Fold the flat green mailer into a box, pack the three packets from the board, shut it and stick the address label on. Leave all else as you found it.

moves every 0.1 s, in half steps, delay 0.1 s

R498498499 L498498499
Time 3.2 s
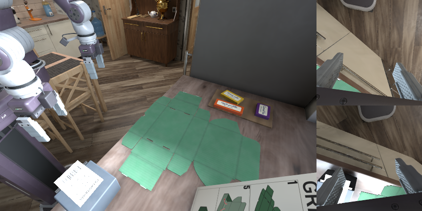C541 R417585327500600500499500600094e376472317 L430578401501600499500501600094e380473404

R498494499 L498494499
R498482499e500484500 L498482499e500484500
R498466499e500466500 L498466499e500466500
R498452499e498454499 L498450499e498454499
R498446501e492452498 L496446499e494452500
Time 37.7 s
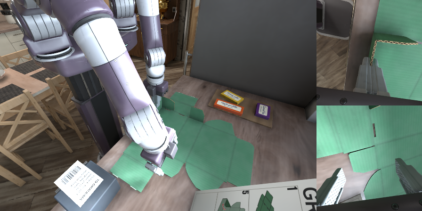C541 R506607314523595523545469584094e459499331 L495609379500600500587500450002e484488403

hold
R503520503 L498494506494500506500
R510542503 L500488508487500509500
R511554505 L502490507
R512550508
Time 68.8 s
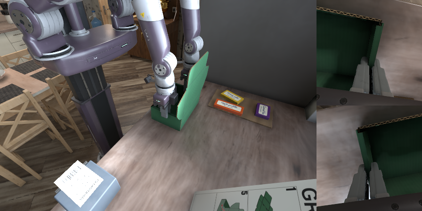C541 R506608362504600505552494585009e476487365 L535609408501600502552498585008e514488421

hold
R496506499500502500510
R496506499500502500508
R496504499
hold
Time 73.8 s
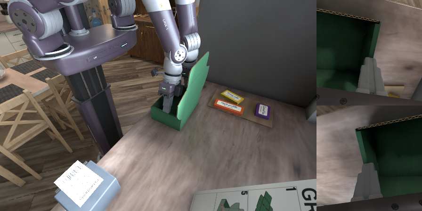C541 R507604363488597479551524582000e479488377 L535603408510598514552483584000e508484417

R502500499500500500500 L502502499500500500510
L502500499500500500505
hold
hold
L498502501
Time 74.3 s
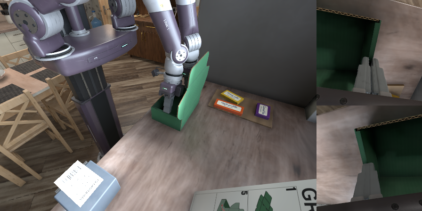C541 R507604363488597479551524582000e478488377 L536603407510598515552482584000e507484417

R498504499 L498504501498500501500
R498508499502500501500 L498510501497500503500
R498512499 L498514501497500503500
R498516499 L498518501
R498518499500502500500 L498520501
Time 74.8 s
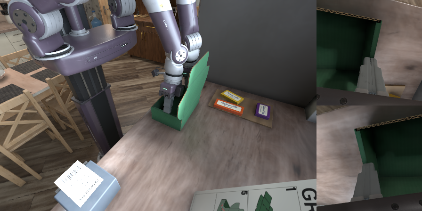C541 R507604363488597480551524583000e479489377 L535603407509599513552484584000e508484418

R496520499 L498522501
R496522499
hold
hold
R504506499507500496500 L498504501498498501500
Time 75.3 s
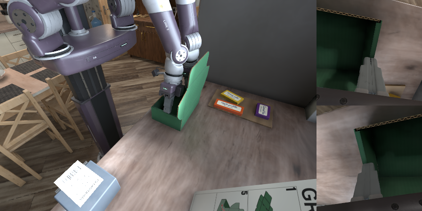C541 R507604363488597479552524582000e479489377 L535603407509599513552484584000e508484418

R510496503515500492500 L498484501494496500500
R520496510521500486500 L498466501494496498500
R521500519524500484500 L498452501492496498508
R514514515521500486500 L491452510492496498500
R506526506516500488500 L487458515495494496510
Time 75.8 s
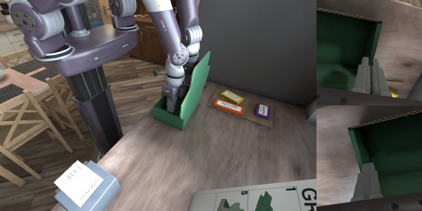C541 R512604365496600494553508585000e477487374 L535596407510599509549488586006e506478421

R500522494511500493500 L485466523495496496500
R491512481 L483472528494496498512
R479504466502500499500 L482474532494496498500
R468502455 L479476535494494498511
R465500450 L477476535495494496500
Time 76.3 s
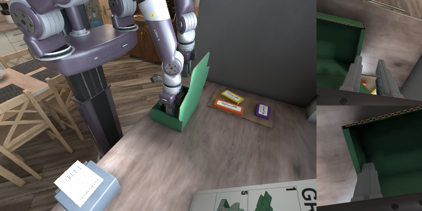C541 R510608361500600500553500585000e478489368 L532588414512599504546491589039e502469428

R466500448 L479474535497496497511
R466498448 L479474535497496497500
R466498448 L479476535494496498511
R465500450 L479476535494496498500
R468494455 L479476535494494498511
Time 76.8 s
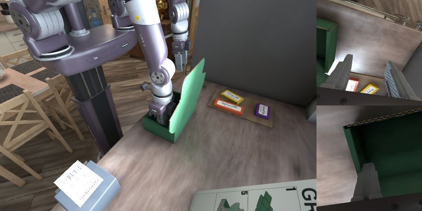C541 R501608347500600501553499585000e474487358 L527582423515599499542495591061e497461436

R477466478 L479476535495494496500
R484434504498498499518 L479476535495496496511
R476422524497494495500 L478474537495496496500
R460424536496490493528 L480474538494496498511
R445430542495484490500 L481476536496496499500
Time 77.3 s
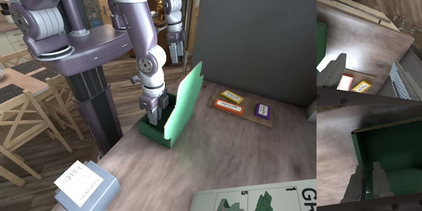C541 R495596346503600499551499586032e467477356 L522576432518598494538498593094e491455445

R436434545495482488525 L482478532496496499500
R432436546495480488500 L488486519
R430434544495480488525 L493494508500498500500
R430434544493480488500
R435440543495482488500e399450544 L498498499
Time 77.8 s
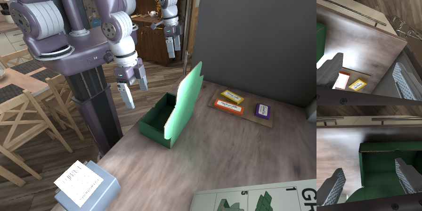C541 R481580356514599495537499593094e450458366 L520572438519598492536501593094e489450450

R457462531498488493500
R481486513
hold
hold
hold
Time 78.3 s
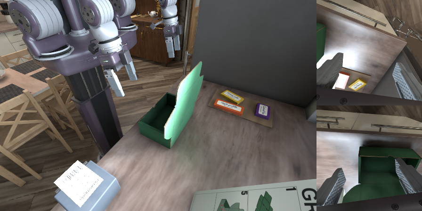C541 R472572362520598494529500596094e436451372 L519572438519598492535500594094e488450450

R499498502501500498500
L495498503
Re502498499 L494496505
Re507498498
Re507498498
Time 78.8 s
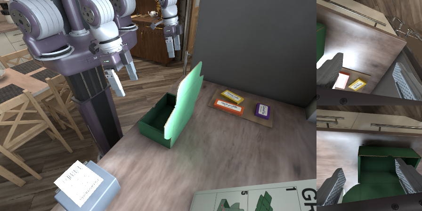C541 R472572362520598494529499596094e435451372 L519572438519598492535500594094e488450450

Re507498498
Re507498498
Re507498498
Re507498498
B500501498
B499502491
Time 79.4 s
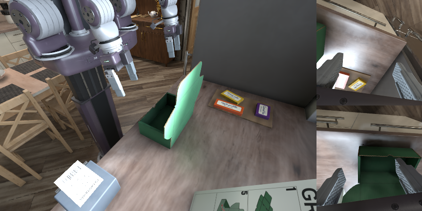C541 R472572362520598494529499596094e435451372 L520572438519598492535500594094e488450450

B499504482
B499507472
B498510462
B497512453
B497513444
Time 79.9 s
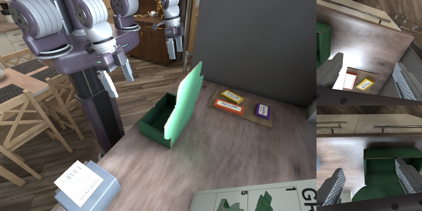C541 R467572360520598493538499593094e432451374 L521572432518598491544500590094e491450447

B498515437
B497517431
B497519425
B497519421
B497520418
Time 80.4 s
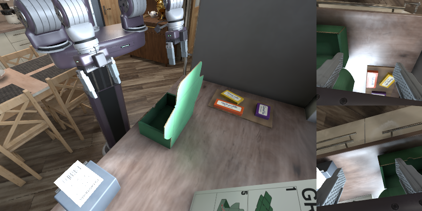C541 R452572358517598488559499581094e422451380 L522572415515598487565500576094e496450437

B496520416
B496521416
B497521416
B497520418
B497519421
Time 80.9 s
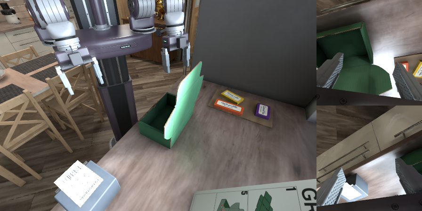C541 R435572361514598484579499562094e411451390 L518572396511598483583500556094e500450423

B497519424
B497517431
B497515437
B497513445
B498512452
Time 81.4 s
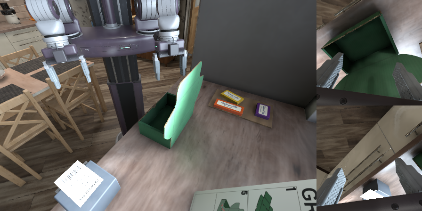C541 R420572367508598481593499537094e405451402 L509572378506598481595500531094e499450410

B498510461
B498507471
B499504481
B500502491
hold
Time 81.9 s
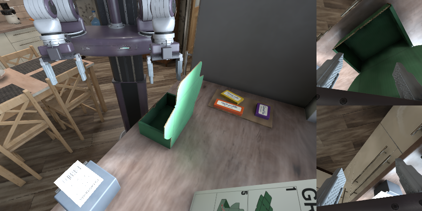C541 R414572371506598480596500526094e403451408 L504572372504598480598500520094e498450404

hold
hold
hold
hold
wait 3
L501506504506500500500
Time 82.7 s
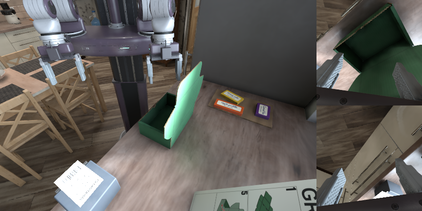C541 R414572371506598480597499526094e403451408 L504572371504598480598500520094e498450404

L501512504514500502500
L499516504517500505500
L499514504517500507500
L502516507519500508500
L507526512523498507500
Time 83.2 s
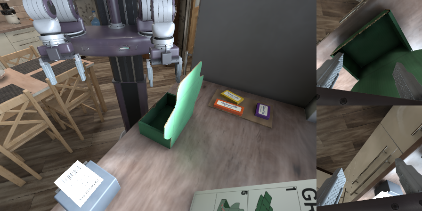C541 R414572371506598480597499526094e403451408 L504575372502600491598499520094e499452398

L518536529524496505497
L539542552511490503500
L556546569500486500500
L563546580494484498500e564536530
L565542582495484496496e567536548
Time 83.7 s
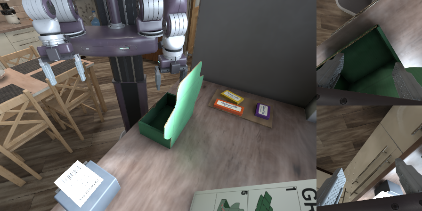C541 R414572371506598480596499526094e403451409 L512585381498600504597501526091e509459391

Re502498492 L570536586494482498500e564536570
L573526583496482499500
L578510572498484499500
L585506572501484498497
L588500569501484498500
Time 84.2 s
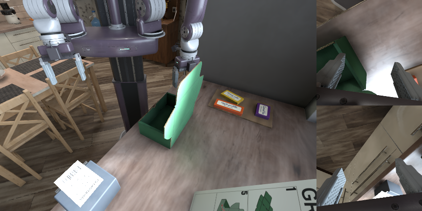C541 R414572371506598480596499526094e403451408 L530594402498600500592502540087e529468404

L582496561501486498500
L567494539501490498500
L556492521501492496500
L550490513501494498500e529494515
L547492510501494498497e536494511
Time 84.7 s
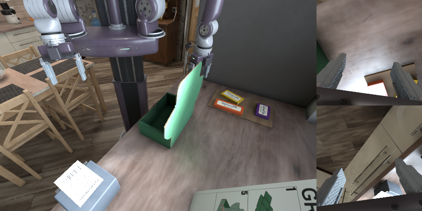C541 R414572371506598480596499526094e403451408 L549596415499600500587501549084e543469417

L541496508501494498500e526500510
L541494502e512498508
L539490497498496499500e506498506
L535492496500496500500
L535492496498496499500
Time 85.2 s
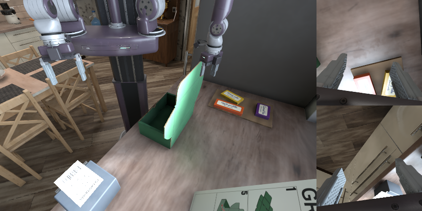C541 R414572371506598480596499526094e404451408 L560595416499600501585500553081e549469420

L539494497500496500497
L562494494500492500500
L590492488501490498500
L607488485501488498500
L603486485501490498500
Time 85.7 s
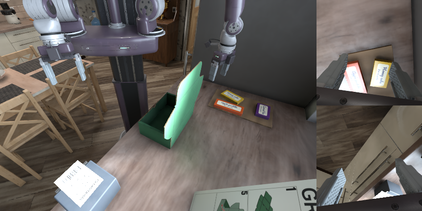C541 R414572371506598480596499526094e403451408 L575593414499600500581501558078e551471421

L567490491501494498500
L526494496
hold
hold
hold
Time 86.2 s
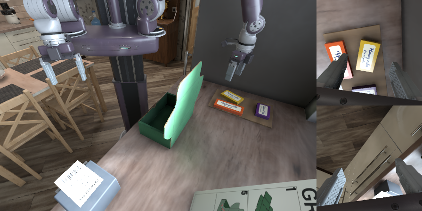C541 R414572371506598480596499526094e403451408 L590591411499600500578500562078e554476421

hold
hold
L498500501
hold
L496498501
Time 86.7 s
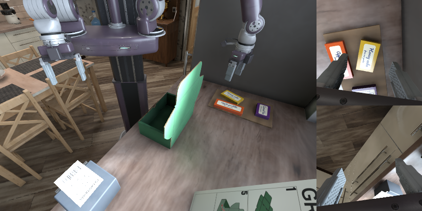C541 R414572371506598480596499526094e403451408 L590591411500600500579500562078e554476421

hold
hold
L513538485500502500500
L526578468500504500500
L529596467500504500500
L523590473498504499500
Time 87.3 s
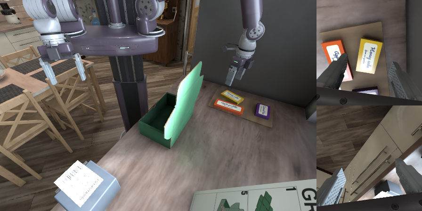C541 R414572371506598480597499526094e403451408 L592599408499600501579500561078e558483418

L510582486
L499570498
L495542503
hold
hold
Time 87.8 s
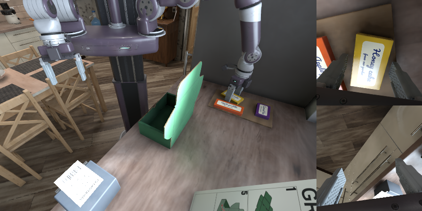C541 R414572371506598480596499526094e403451408 L595618404498600500580501559078e564501415

L500498500501500498460
L500498500500500500460
L498498501500500500460
L498498501500500500490
L498498501500500500490
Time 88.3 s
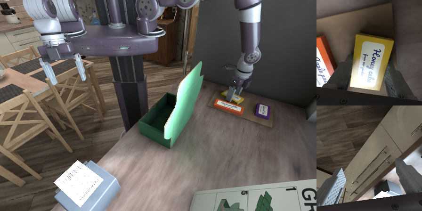C541 R414572371506598480596499526094e403451408 L596619404499600500580501559057e564501415

L498498501500500500490
hold
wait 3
L498450501
L498404501
L493382502
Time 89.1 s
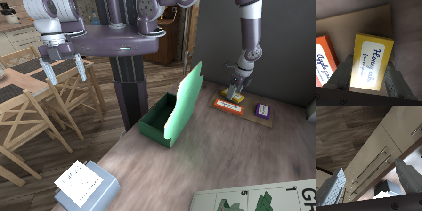C541 R414572371506598480596499526094e403451408 L595616404499600500580500559057e563498415

L482388505
L465398510500496500500
L445412515499494502500
L423426520501492502500
L407438524501490502500
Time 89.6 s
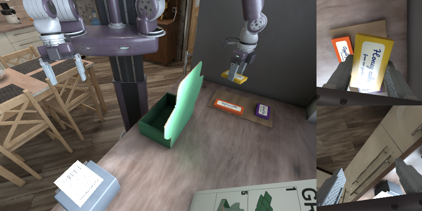C541 R414572371506598480597499526094e403451408 L589589406501600499579500561057e552474418

L397444521501490502500
L394448512499490502500
L391452500499490502500
L390458491501490502500
L391464481501490502500
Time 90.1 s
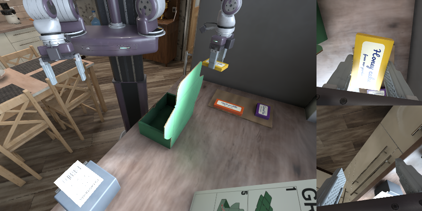C541 R414572371506598480597499526094e403451408 L561574409501600500573500569057e535456421

L389468473499490502500e420466494
L393474461499490502500
L399480453499490502500
L410490437499490504500
L420500426499490504500e446514479
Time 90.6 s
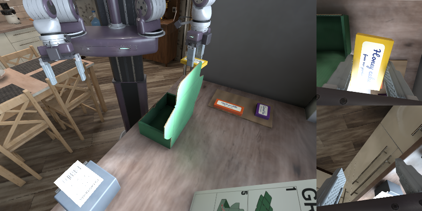C541 R414572371506598480597499526094e403451408 L535568400501600501566499575057e515447419

Re501500498 L431510412499490502500e459522464
L435516405498490501500
L439520400498490501500
L442530401497490503500
L444534403497490503500
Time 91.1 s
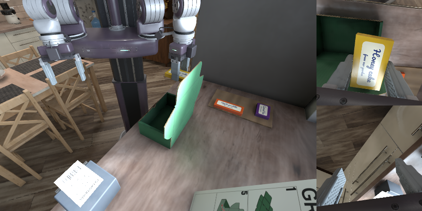C541 R414572371506598480597499526094e403451408 L519571379501600501560499580057e505452407

L444534403498490501500
L444534403498490501500
L448532411498490501500
L465522443
L486508479
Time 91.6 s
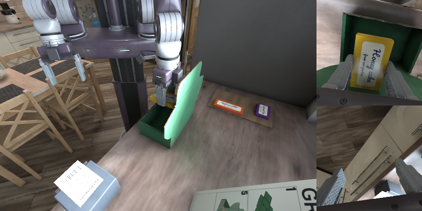C541 R414572371506598480597499526094e403451408 L504581353500600501552499586057e499463388

hold
L501496504498500499500
hold
hold
L498542499
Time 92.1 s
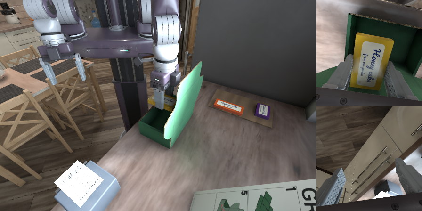C541 R414572371506598480596499526094e403451408 L503581352500600500552500586057e498464386

L498584501
L497606503
L497604503
L496604505
L496600505
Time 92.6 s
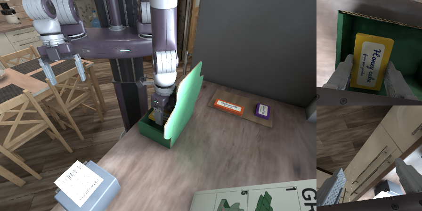C541 R414572371506598480596499526094e403451408 L503601351500600501552500586057e500479374

L496582505
L499562504498500501513
L499534502
hold
hold
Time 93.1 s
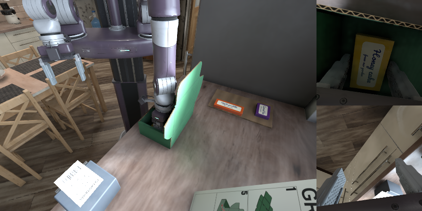C541 R414572371506598480596499526094e403451408 L503620352499600500552500586070e501495366

L499490504
L499450502
L500408500
L499386502
L499382504
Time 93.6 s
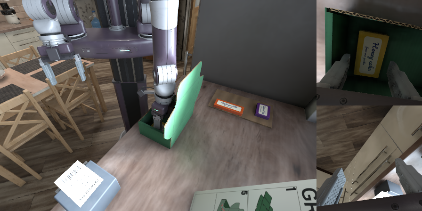C541 R414572371506598480596499526094e403451408 L503608352499600499552501586070e501487370

L502384507502502499500
L506392514502504499500
L519412535502512499500
L529432561502520499500
L541452586502528499500
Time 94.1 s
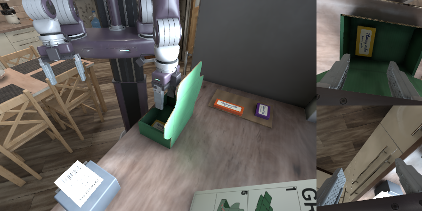C541 R414572371506598480596499526094e403451408 L505584355500600499555501583070e499465386

L547462598502532499500
L551470606502536499500
L554472604502536499503
L556476603503534497500e520474573
L560480600503534497500e515482576
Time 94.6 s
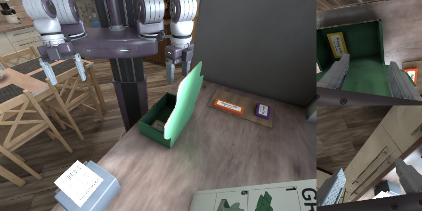C541 R414572371506598480596499526094e403451408 L519573381501600499578500562073e505454405

L566488593503536497500
L572492585503536497500
L584500567503534497500
L594508549503534497500
L605514532501536496500
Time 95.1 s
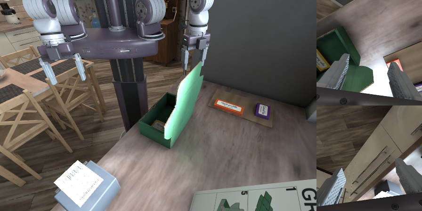C541 R414572371506598480596499526094e403451408 L538572401502600499594498535073e513451419

L613518520502536494500
L616522510502534494500
L614522503504534495500
L611524494502536494500
L608526483501536496503
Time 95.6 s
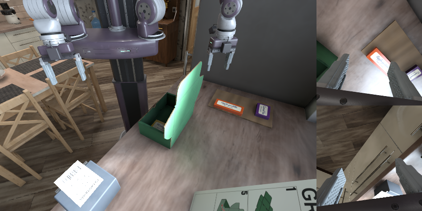C541 R414572371506598480596499526094e403451408 L567577404504600499600496505073e531459420

L604528469501534496500
L602530460500534494500
L601532451500536494500
L597532448499536496500
L598532446499534496500
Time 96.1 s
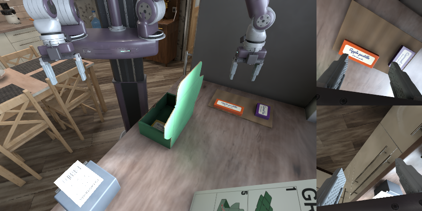C541 R414572371506598480596499526094e403451408 L594585394505600498596494473076e547474414

L600532447499534496500
L598532446499534496500
L592532451499534496500
L558520467499522496500
hold
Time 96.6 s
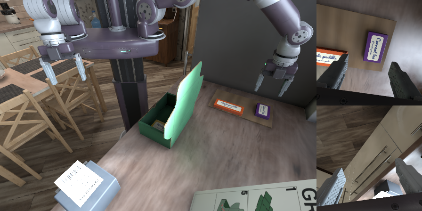C541 R414572371506598480596499526094e403451408 L618593380505600497584494446076e559499407

L501498498
L497496503
hold
hold
hold
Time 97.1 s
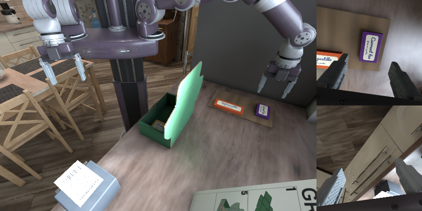C541 R414572371506598480597499526094e403451408 L619593379507600496583492445076e560503407

L501538496
L504576493500498500500
L504590493
L504580495499498498500
L501572496
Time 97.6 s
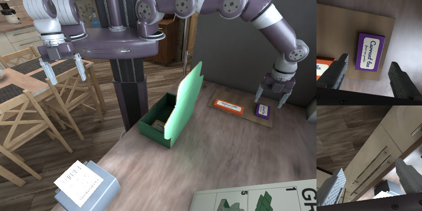C541 R414572371506598480596499526094e403451408 L621608377506600496584493446076e562515405

L500562500
L499536502
hold
hold
L498498501500500500460
